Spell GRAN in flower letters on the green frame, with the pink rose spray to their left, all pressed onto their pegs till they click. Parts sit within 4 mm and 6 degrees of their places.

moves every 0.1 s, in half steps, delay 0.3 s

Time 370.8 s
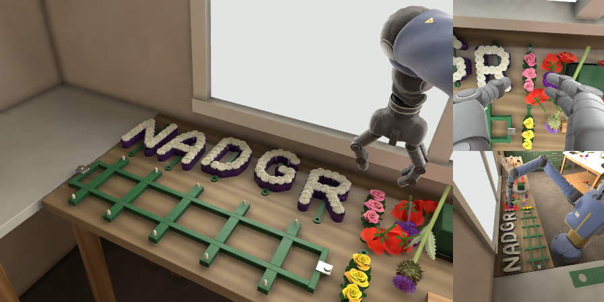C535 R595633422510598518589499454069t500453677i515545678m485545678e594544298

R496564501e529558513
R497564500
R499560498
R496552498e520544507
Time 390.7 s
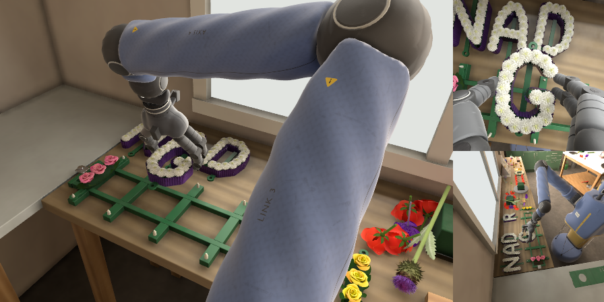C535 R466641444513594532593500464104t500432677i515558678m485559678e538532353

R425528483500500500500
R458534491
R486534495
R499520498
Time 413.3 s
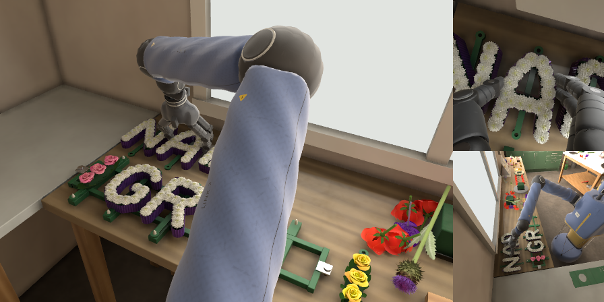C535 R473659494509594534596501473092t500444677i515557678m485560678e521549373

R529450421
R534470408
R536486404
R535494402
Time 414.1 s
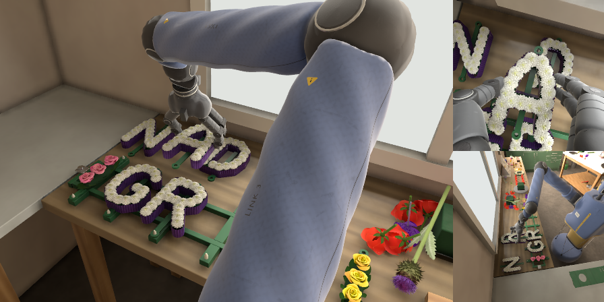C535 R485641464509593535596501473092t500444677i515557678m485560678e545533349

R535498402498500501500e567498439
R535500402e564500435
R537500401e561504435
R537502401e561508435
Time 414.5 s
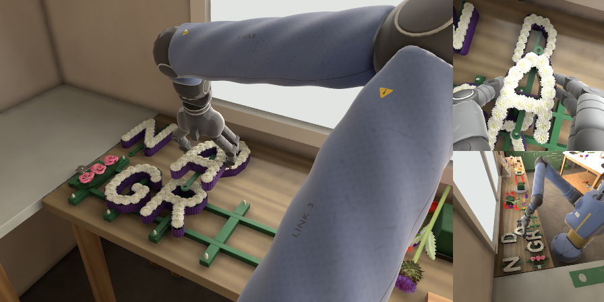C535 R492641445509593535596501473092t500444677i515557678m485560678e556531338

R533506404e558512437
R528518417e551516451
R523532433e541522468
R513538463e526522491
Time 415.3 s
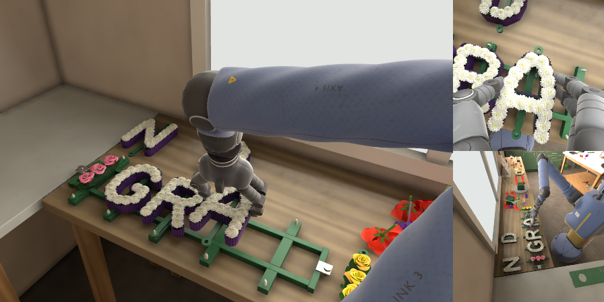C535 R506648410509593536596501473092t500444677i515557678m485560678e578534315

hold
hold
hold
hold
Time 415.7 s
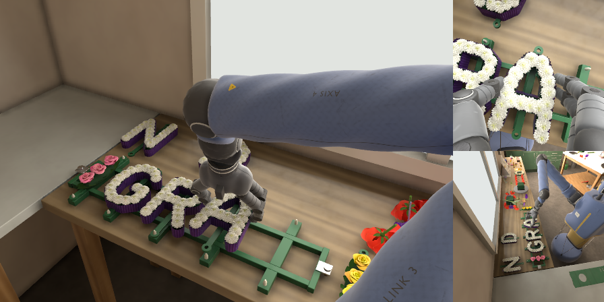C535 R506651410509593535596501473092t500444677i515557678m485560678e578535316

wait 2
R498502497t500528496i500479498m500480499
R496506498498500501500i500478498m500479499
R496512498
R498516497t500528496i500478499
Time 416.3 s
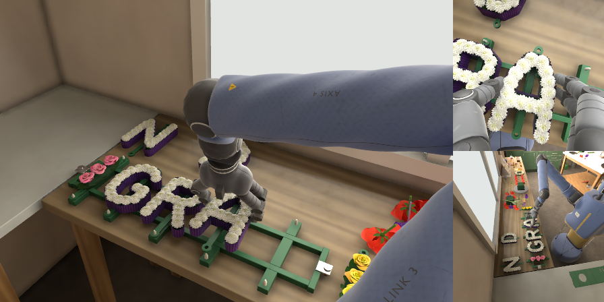C535 R506651410509593535596501473092t500444677i515557678m485560678e578535317

R498520497
R496520498e518532514
R497520500e523542518
R499520498e521536515
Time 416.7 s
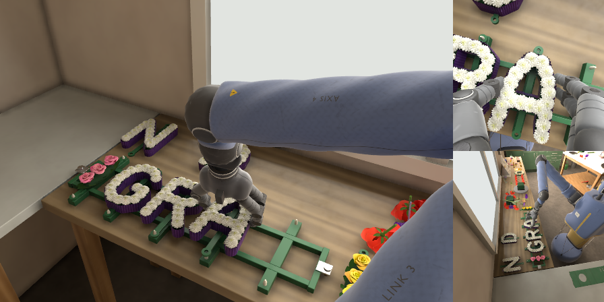C535 R506655409508594534596501473092t500444677i515557678m485560678e579537319

R498518497
R499524498500500500500
R499524498
hold
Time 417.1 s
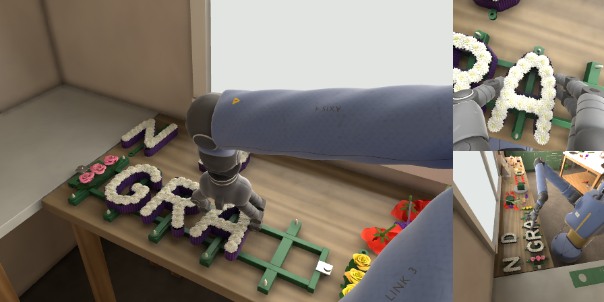C535 R505658410508594534596501473092t500444676i515558678m485561678e581543322

hold
R500506497
R500492497
R499490498
hold
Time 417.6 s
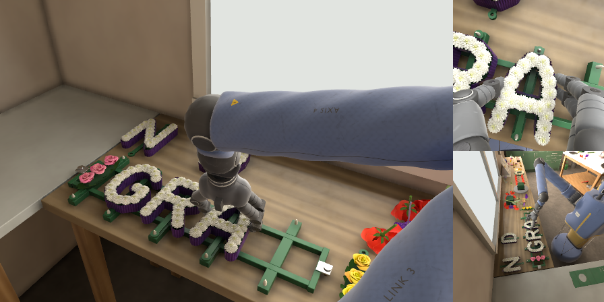C535 R505659410509593535596501473092t500445676i515558678m485561678e581543322

hold
R499494498t500514499i500489500m500489500
R499496498t500501500i500500501m500500501
Rt500499500i500502500m500502500
Rt500498500i500503500m500503500
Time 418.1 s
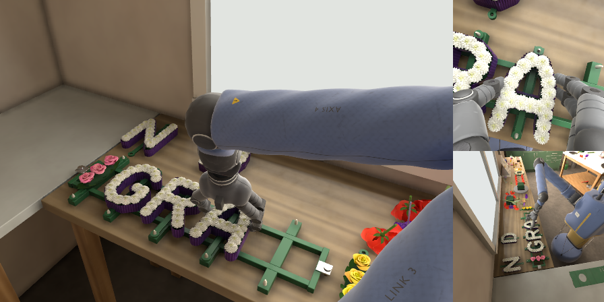C535 R506658410508594534596501473093t500444676i515558678m485561678e582543322

Rt500497500i500503500m500503500
Rt500491500i500506500m500506500
Ri500504500m500503500
Rt500496500i500501500m500499500
R496480498t500492500i500508500m500505500
R496454498t500491500i500509500m500507500
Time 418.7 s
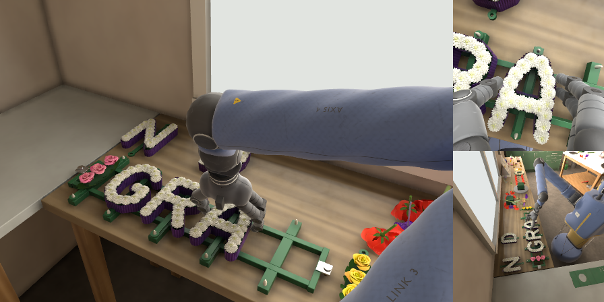C535 R506658410508594534596501473108t500435676i515564678m485567678e582543321

R488432511e488472484
R479426528500502500500e472466499
R462442553e456470528
R449466572502504499500
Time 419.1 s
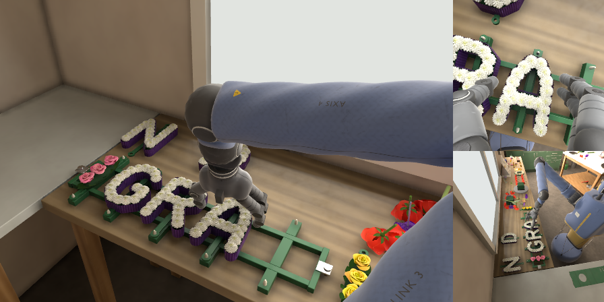C535 R505652410508594534596502473122t500427677i515571679m485572678e582542319

R443484581502506499500
R442492580502506499500
R442496580502506499500e429496569
R440496581502506499500e426498569
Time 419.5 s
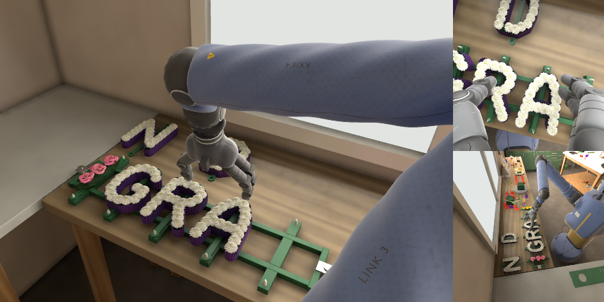C535 R497641423509594534596501471125t500425676i515573679m485573678e572534325

R440496581502506499500e428504568
R443498581503506500500e427508563
R443498581504506499500
R442496580503508498500
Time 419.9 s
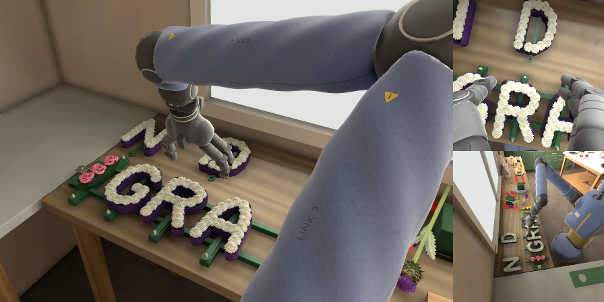C535 R484641441511594533594500466125t500425676i515573679m485573678e555532341

R440496581502508499500
R440498581503506500500
R442498580504506499500
R443496581503506498500
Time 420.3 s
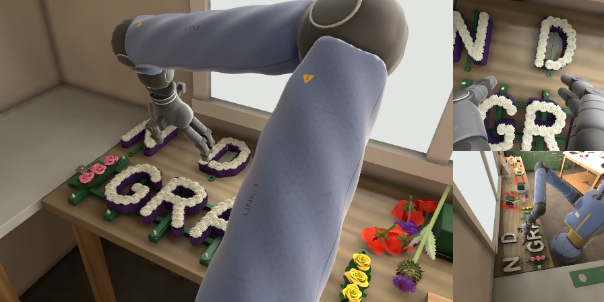C535 R472641459514594532592500461125t500425676i515573679m485573678e537534355

R442496583503506498500
R440498581
R442500580503504500500
R445502580503504500500e395542543
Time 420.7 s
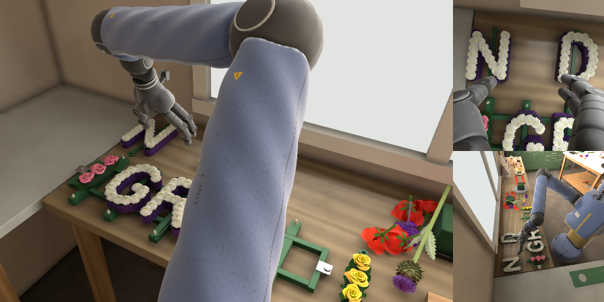C535 R459641478516594532590500457125t500425676i515573679m485573678e517538367

R447510576
R449520569
R463532552
R480542527
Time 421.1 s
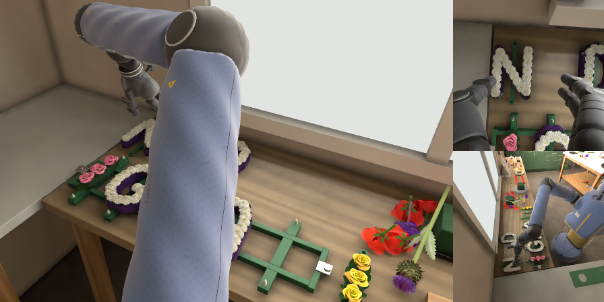C535 R445643498516594531589500454125t500425676i515573679m485573678e489548378

R494532509
R500512500
R500502497502500499500
hold
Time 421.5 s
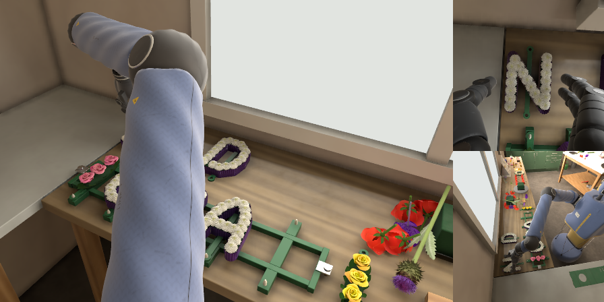C535 R440650506517593531589500454125t500425676i515573679m485573678e480556382

hold
hold
R503520500
R504542502
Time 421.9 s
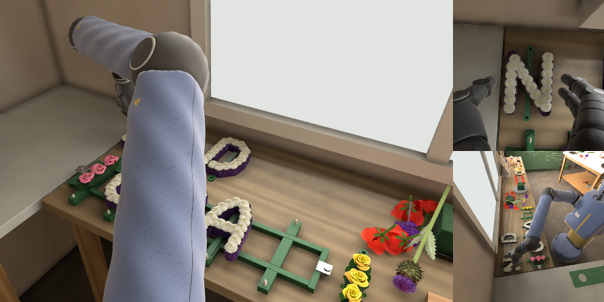C535 R440651506517593532589500454125t500425676i515573679m485573678e480557383

R502550503
R500538500
R499520496
hold
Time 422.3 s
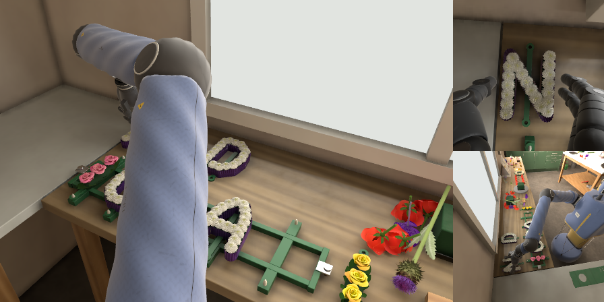C535 R441658506517593532589500454125t500425676i515573679m485573678e481560384

R499496498
hold
Rt500507500i500497500m500496500
R499500498t500508500i500496500m500495500
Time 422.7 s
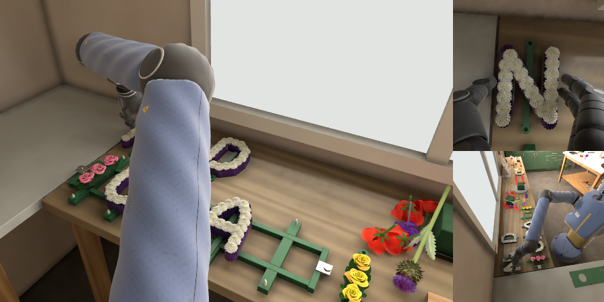C535 R441662506517593532589500454125t500425676i515573679m485573678e483562385

R498500497t500506500m500495500
R498500497t500497500i500496500m500495500
Ri500496500m500495500
Ri500496500m500501500
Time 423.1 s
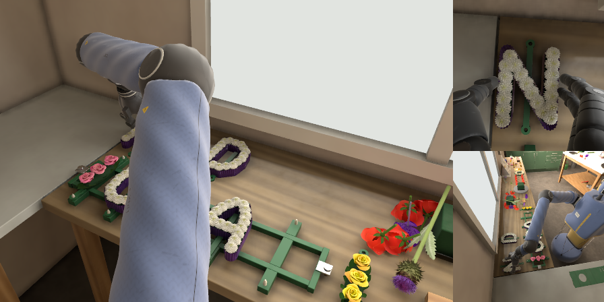C535 R441662506517593532589500454115t500431676i515570678m485569678e483562386

Ri500496500m500502500
Ri500496500
Ri500496500
Rt500507500i500498500m500496500
Rt500517501i500491500m500489501
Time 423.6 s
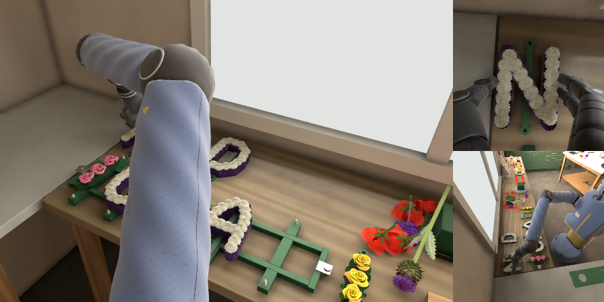C535 R441662506517593532589500454117t500427677i515565678m485568678e483562386

Rt500526501i500484500m500482501
Rt500526500i500479500m500481501
Rt500527499i500477499m500479500
hold
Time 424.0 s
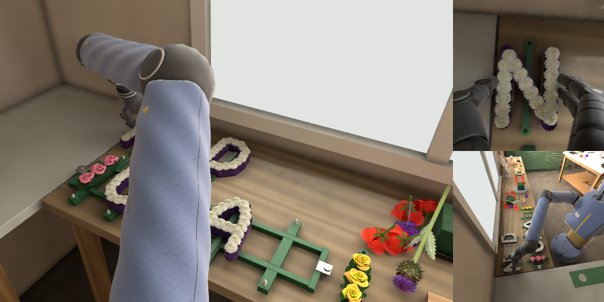C535 R441662506517593532589500454111t500431676i515564678m485566678e483562386

R499494498
R499472498
R499446496
R507424485
R519416471
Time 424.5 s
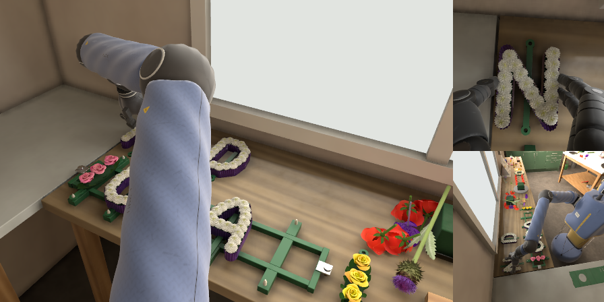C535 R441662506517593532589500454109t500432677i515563678m485565678e483562386

R539426452
R554450431
R564472421
R564488418
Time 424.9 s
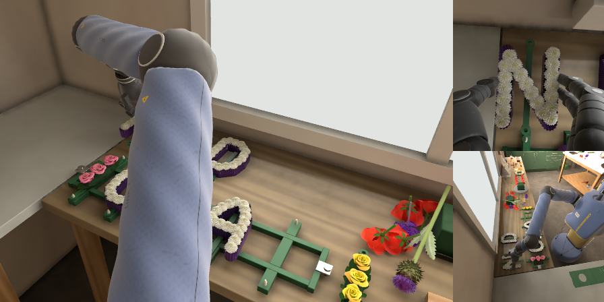C535 R443648504517593533589500454109t500432677i515563678m485565678e485554381

R566496417e596470462
R564498415e592474460
R564498415e590480457
R566498417e588486455
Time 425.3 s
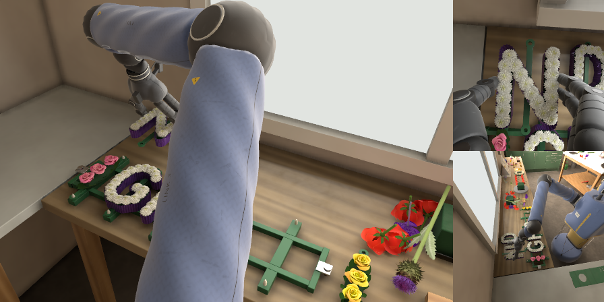C535 R458641485517593533589500454109t500432677i515563678m485565678e512540370

R564498415e586488454
R564498415e583490451
R564500415e581492448
R566500417e580496446
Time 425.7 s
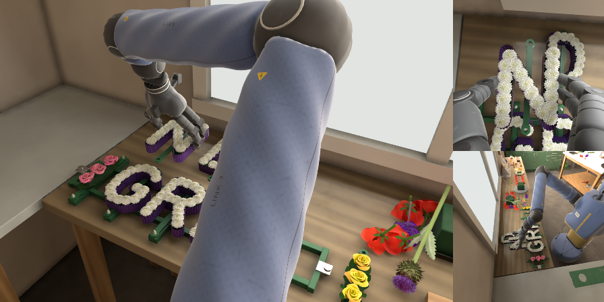C535 R471641470517593534589501454109t500432677i515563678m485565678e527536361

R564498418e579498445
R566498417e576500442
R564498415e575502437
R563498417e574506436
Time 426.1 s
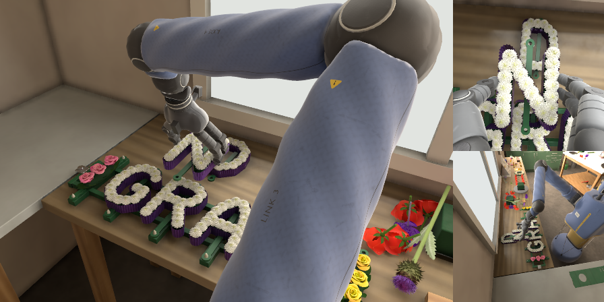C535 R486641451517593534589501454109t500432677i515563678m485565678e546533349

R563496417e574508431
R566498417e572512430
R566498417e573516427
R564498418e570518424
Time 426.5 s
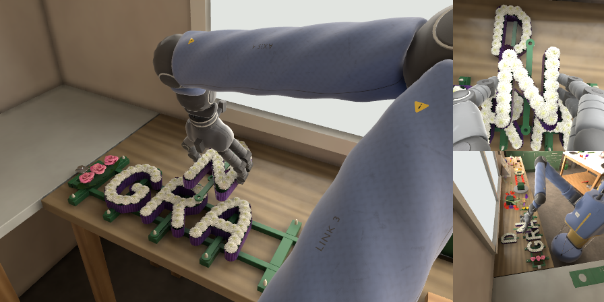C535 R502641431517593534589501454109t500432677i515563678m485565678e567533330

R563496417e568522420
R563496417e568528417
R566502417e567534416
R564508421e564540418
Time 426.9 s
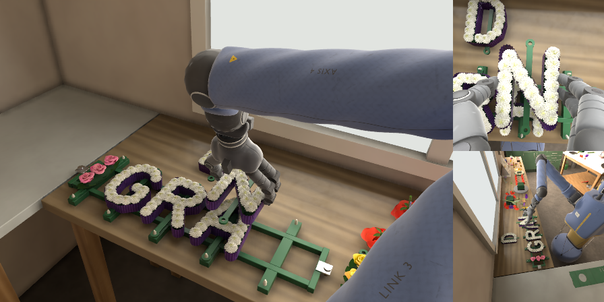C535 R515641415517593534589501454109t500432677i515563678m485565678e579535317

R554518431e556546431
R541530445e547546448
R522536469e529534479
R506532488e514522502
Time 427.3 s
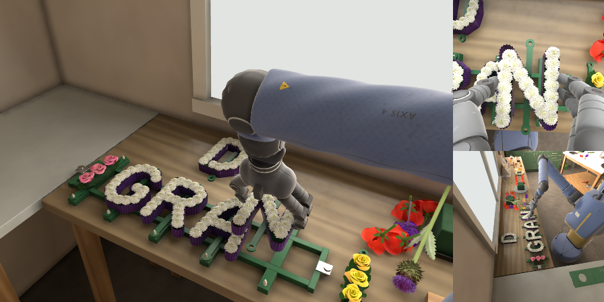C535 R531643396517593534589501454109t500432677i515563678m485565678e596545294

R499518498e506514505
R497504500e504508499
hold
hold
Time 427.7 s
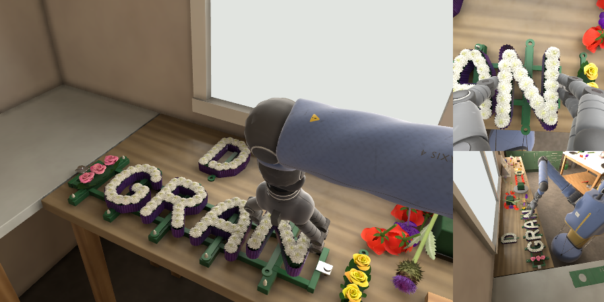C535 R536650390517593533589500454109t500432677i515563678m485565678e599549292

hold
hold
hold
R494496499
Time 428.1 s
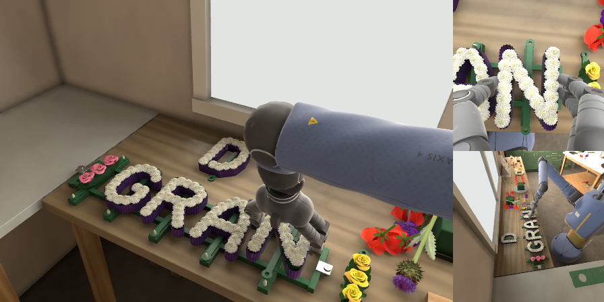C535 R536651390517593533589500454109t500432677i515563678m485565678e599549292

hold
hold
R499496498
hold
hold
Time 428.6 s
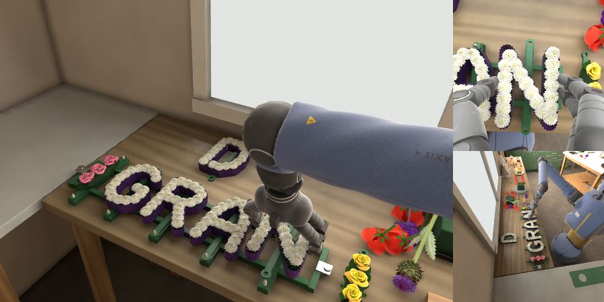C535 R536651390517593533589500454109t500432677i515563678m485565678e599549293

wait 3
R498500497501500502500t500530499i500475500m500477500
R496504495t500531499i500474500
R496510495500500503500
R496516495i500474499
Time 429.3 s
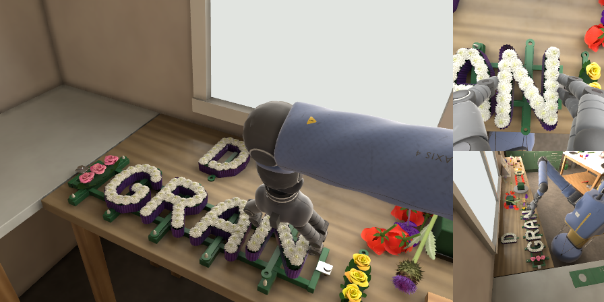C535 R536651390517593533589500454109t500432677i515563678m485565678e600549292

R498520497
R499522498
R497520500
R496518498
